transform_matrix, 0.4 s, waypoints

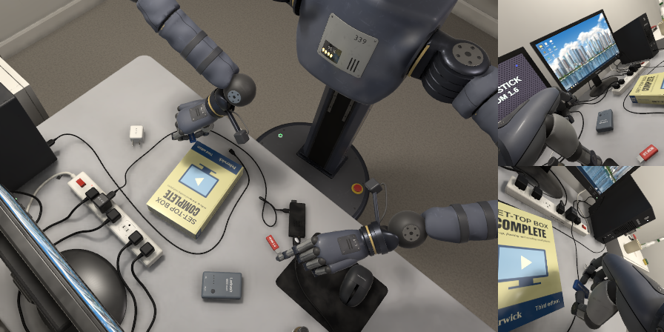R 423 -211 97, -7 -20 -98, 83 -56 5, 5, tips 17 32 107, 18 60 108, 6 45 63, -10 43 56, -22 41 51. L 518 190 165, 33 -40 -85, -74 45 -50, 71, tips 15 12 123, 15 -104 124, 6 -43 74, -10 -40 66, -21 -39 59. Base. Camera 828 216 1028, -41 -25 -88, -62 78 7
right matrix: 0.559 0.826 -0.073 0.423 0.804 -0.561 -0.198 -0.211 -0.205 0.052 -0.977 0.097; gripper: 0.005; thumb: 0.017 0.032 0.107; index: 0.018 0.060 0.108; middle: 0.006 0.045 0.063; ring: -0.010 0.043 0.056; little: -0.022 0.041 0.051
left matrix: -0.588 -0.737 0.332 0.518 -0.796 0.455 -0.400 0.190 0.144 -0.500 -0.854 0.165; gripper: 0.071; thumb: 0.015 0.012 0.123; index: 0.015 -0.104 0.124; middle: 0.006 -0.043 0.074; ring: -0.010 -0.040 0.066; little: -0.021 -0.039 0.059
base: 0.000 0.000 0.000

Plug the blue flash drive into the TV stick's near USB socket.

right matrix: 0.559 0.826 -0.074 0.423 0.804 -0.561 -0.198 -0.211 -0.205 0.052 -0.977 0.097; gripper: 0.000; thumb: 0.017 0.036 0.104; index: 0.020 0.053 0.104; middle: 0.007 0.045 0.062; ring: -0.010 0.043 0.055; little: -0.021 0.041 0.051
left matrix: -0.541 -0.811 0.224 0.523 -0.836 0.489 -0.248 0.206 0.092 -0.322 -0.942 0.124; index: 0.015 -0.106 0.123; ring: -0.010 -0.040 0.067
